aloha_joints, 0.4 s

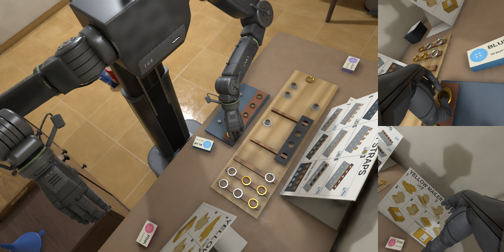R joints -66 67 95 135 88 -81 22, 330 -411 1195, 0 0 -100, 100 0 0, 81, tips 13 -10 103, 18 89 104, 3 90 105, -11 90 102, -24 88 86. L joints 27 42 -83 116 5 -52 49, 329 47 806, 0 0 -100, -76 65 0, 8, tips 15 -25 90, 15 -54 91, 6 -37 62, -8 -34 55, -18 -32 49. Torso joints 819. Base. Camera 653 -321 1690, -46 28 -84, 72 67 -17
[0.478, 0.728, -1.455, 2.032, 0.082, -0.904, 0.860, 0.10, 0.015, -0.025, 0.090, 0.015, -0.054, 0.091, 0.006, -0.037, 0.062, -0.008, -0.034, 0.055, -0.018, -0.032, 0.049, -1.160, 1.162, 1.653, 2.356, 1.543, -1.411, 0.384, 1.00, 0.013, -0.010, 0.103, 0.018, 0.089, 0.104, 0.003, 0.090, 0.105, -0.011, 0.090, 0.102, -0.024, 0.088, 0.086, 0.819, 0.000, 0.000, 0.000]

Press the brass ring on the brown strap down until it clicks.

[0.468, 0.718, -1.455, 1.999, 0.071, -0.879, 0.861, 0.12, 0.014, -0.024, 0.091, 0.015, -0.056, 0.091, 0.006, -0.037, 0.062, -0.008, -0.034, 0.055, -0.018, -0.032, 0.050, -1.160, 1.164, 1.652, 2.355, 1.542, -1.411, 0.384, 1.00, 0.013, -0.010, 0.103, 0.018, 0.089, 0.104, 0.003, 0.090, 0.105, -0.011, 0.090, 0.102, -0.024, 0.088, 0.086, 0.819, 0.000, 0.000, 0.000]
